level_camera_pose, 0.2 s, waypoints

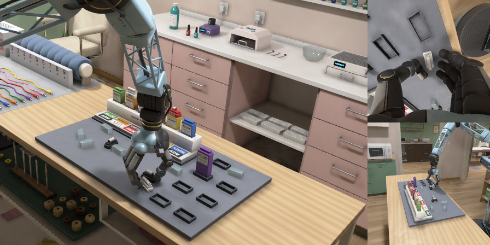R -54 787 1187, -3 100 -1, -94 -3 -33, 43, tips 0 -34 176, 30 32 178, 0 32 178, -30 32 178. Camera 1692, 3 44 90, 100 -8 0
R486697547497600499406497467043t500500500i500500500m500500500r500500500

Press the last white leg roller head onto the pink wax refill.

R486700547497600499406497466044i500501500
